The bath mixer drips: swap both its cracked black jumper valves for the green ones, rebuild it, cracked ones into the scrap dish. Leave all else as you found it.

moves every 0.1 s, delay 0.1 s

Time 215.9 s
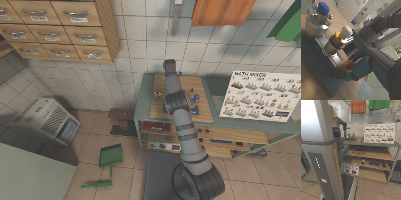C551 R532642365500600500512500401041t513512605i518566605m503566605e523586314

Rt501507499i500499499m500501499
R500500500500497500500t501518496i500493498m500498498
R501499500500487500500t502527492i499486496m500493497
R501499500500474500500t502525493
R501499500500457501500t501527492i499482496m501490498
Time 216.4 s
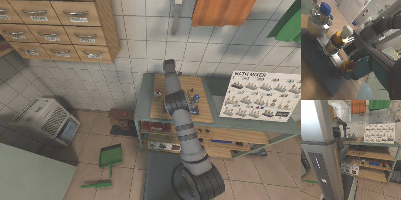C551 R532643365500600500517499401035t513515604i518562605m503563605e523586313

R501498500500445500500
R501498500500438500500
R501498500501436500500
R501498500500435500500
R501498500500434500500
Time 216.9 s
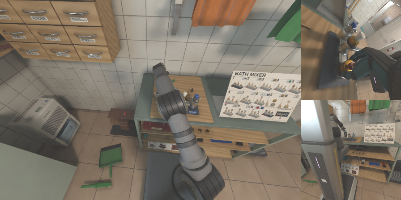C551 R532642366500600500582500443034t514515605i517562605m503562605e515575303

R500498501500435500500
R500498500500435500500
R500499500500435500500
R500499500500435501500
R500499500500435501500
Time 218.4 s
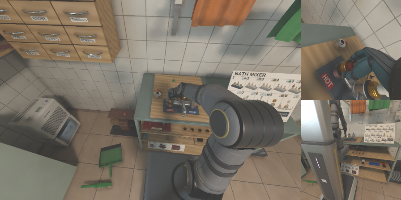C551 R531642366501600500480501598034t512515605i517562605m503562605e541552276

R501499500499450501500
R501499500499440501500
R501499500500436502500
R501499500500435501500
R501499500500435501500
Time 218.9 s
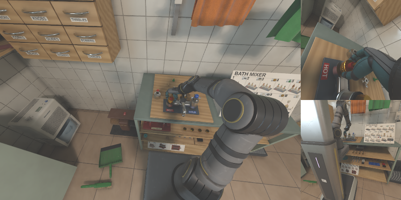C551 R531642365501600500417501556034t512515605i517561605m503562605e554557285

R501499500499435500500
R501499500499436500500
R501499500499436500500
R501499500500436500500
R501499500500435500500
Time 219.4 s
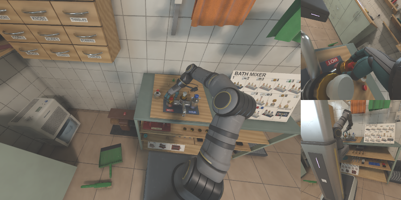C551 R531642365500600500408500461034t512515605i517561605m503562605e560573303

R501499500500436499500
R501499501500442499500
R500499500500451499500
R500499500500467499500
R500499500500483499500
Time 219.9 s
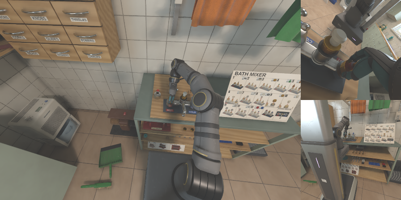C551 R532642365499600500476500403034t512515605i517561605m503562605e550586315

hold
Rt502528491i500484495
hold
Rt502525493i500485496m500492498
Rt500512498i500493499m500496499
R500498499t499500500i499500500m500501500
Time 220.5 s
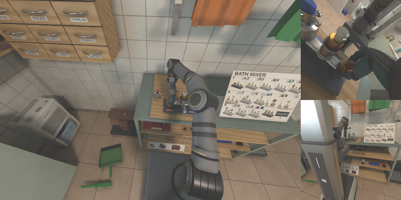C551 R532642365500600500490500400034t513515605i518561605m503562605e548587316

R500498499500509500500t500499500i499501500
R500499500500522500500t500499500i499502500m500502500
R500500500500539500500t500499500i500502500m500502500
R500500500500553500500t500497500i500504500m500504500
R500499499500561500500t500495500i500506500m500505500
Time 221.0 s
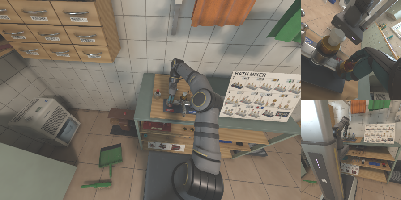C551 R532642365500600500460500408040t512512605i517564605m503565605e550586315

R500498499500564501500t501497500i500504500
R500498500500565501500t501499500
R500499500500565501500
R500499501500565500500t500501500e499459457
R500500501500564500500
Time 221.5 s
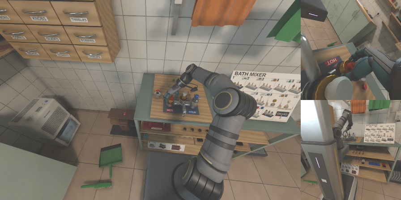C551 R531642365500600500402500483048t513508605i517569605m503569605e561572301

R501500501501565500500
R501500501501565500500
R501499500501565500500
R502500500500564500500
R502500500500556500500
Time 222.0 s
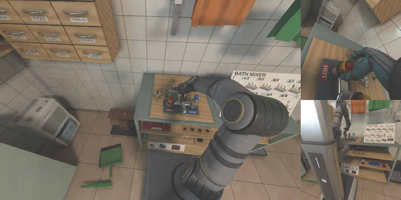C551 R531642366500600499433500574047t513509605i517569605m503569605e552556283

R501499501501544500500
R500499501501535499500
R500499501500531499500
R500499501500530500500
R500499501500530500500
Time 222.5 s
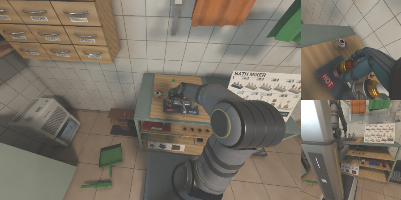C551 R531642366500600499491501600047t513509605i517569605m503569605e541552275

R501499501501531500500
R501499502501531499500
R502497502501536499500e481503505
R502494502500546499500
R502490501500557500500
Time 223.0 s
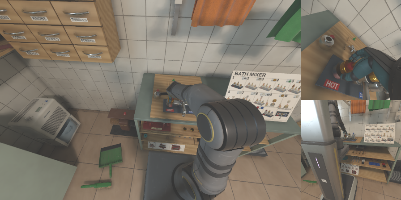C551 R531642366500600499540501592047t513509605i517569605m503569605e533552275

R502489501500563499500
R501490500500565499500
R500494499500565499500
R500497498500564500500
R501499498499564501500
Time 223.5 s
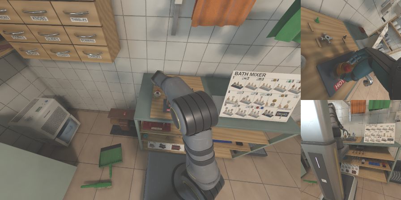C551 R532637366500600501598499520047t513509605i517569605m503569605e522558286

R501502499499564501500
R501505499499565501500
R500509499499565501500
R500511498499564501500
R500512498499561501500
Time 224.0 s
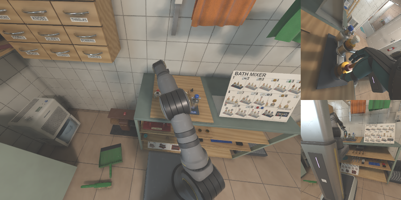C551 R532639366501600501569500428047t513509605i517569605m503569605e517575304

R500509499499553502500
R501506499500540502500
R501503500500523502500
hold
hold
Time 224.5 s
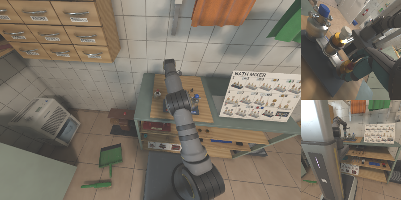C551 R532642365501600500512500401047t513509605i517569605m503569605e524585313

hold
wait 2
Rt500504500i500496500m500495500
Rt500509500i500490500m500490500
Rt500512500i500488500m500488500
R501500499500499500500t500501500i500495500m500495500
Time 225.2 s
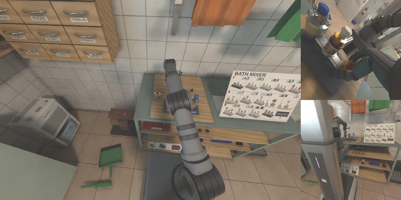C551 R532642365500600500512500401040t513512605i517565605m503564605e524585314

Rt500505499i500497499m500499499
R501500500500497500500t501517497i500491498m500496498
R501499501500487500500t502527493i500485496m500493497
R501499501500474500500t503529492i500484495m501492497
R501499500500457500500t503529491i499481495m501490497
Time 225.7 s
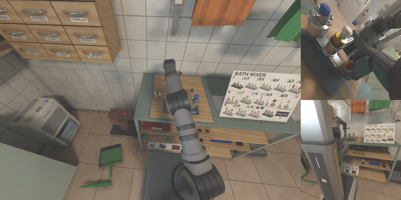C551 R532642365500600500517500401035t513514605i518562605m503562605e524585313

R501499500500445500500m501489497
R501499501500438500500
R501499501500436500500
R501499501500436500500
R501499501500436500500
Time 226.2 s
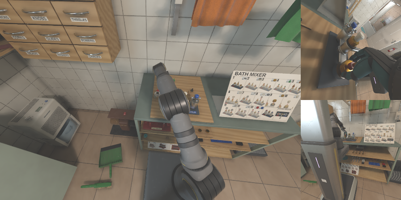C551 R532642366500600500583500444034t513514604i517561605m503561605e516574303

R500499501500436500500
R500499501500436500500
R500499501500436500500
R500499501500436500500
R499499500500436500500
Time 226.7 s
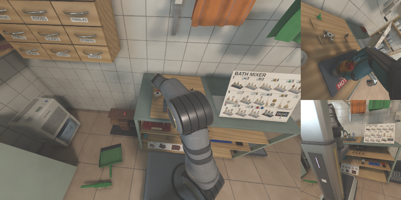C551 R532642366500600499592500540034t513514605i517561605m503560605e521558285

R499499500500438501500
R499499500500447501500
R500499500500458501500
R500500500500465501500t500528492
R500500500500468501500e522499499
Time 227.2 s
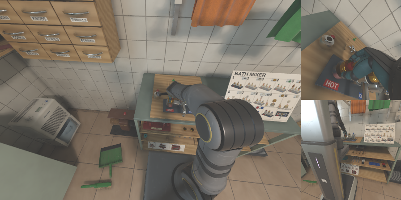C551 R531642366501600499526501596034t514515604i517561606m503561605e533552275

R501500500500469501500
R501499500500470500500
R501499500500470500500
R500499500500469501500
R500500500499460501500
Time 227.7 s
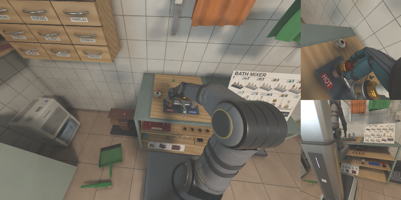C551 R531642366501600500479501598034t513515604i517561606m503561605e542552275

R500499500499448502500
R500499500500440502500
R501499499500436502500
R501499499500435501500
R501499499499435500500
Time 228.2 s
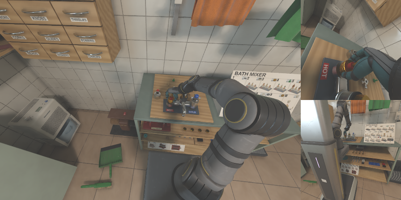C551 R531642365500600500416500555034t512514604i517561606m503561605e555558285

R501499500499436500500
R501499500499436500500
R501499500499436500500
R502499500500435500500
R502499500500435499500
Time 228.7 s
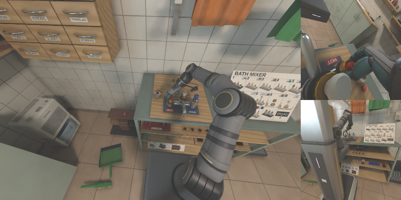C551 R531641365500600500409500459034t513514604i517561606m503561605e561574303

R502500500500436499500
R501500500499443499500
R501499500499453499500
R501499500499469498500
hold
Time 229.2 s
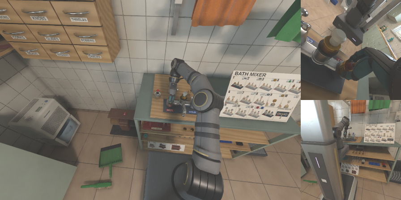C551 R532641365498600500477500403034t513514604i517561606m503561606e550587315

R500499500500495499500
hold
hold
Rt501525494i500484496m500491497
R501498500500502500500t500511499i500493499m500496499
R501499500500513500500t500499500i500501500m500501500
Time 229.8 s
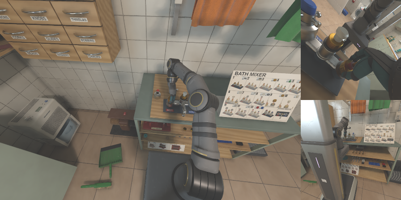C551 R532641365500600500491500400034t513514604i517561606m503561606e548587316

R500500500500528500500t500499500
R500500499500544500500t500499500i500502500m500502500
R500500499500555500500t501498500i499502500m500502500
R500499499500562500500t501496500i499504500m500504500
R499499500500565500500t500496500i500506500m500506500
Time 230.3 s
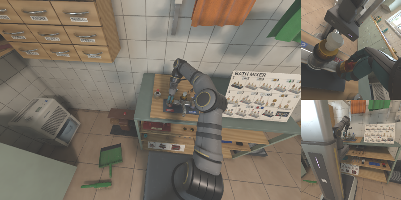C551 R532642365500600500447500415040t512511605i517564606m503564606e555584313

R499499500500565501500t500498500i501504500
R500499500500565501500
R500499500500564501500t500501500
R500499501500565501500m500500499
R500500501500565500500
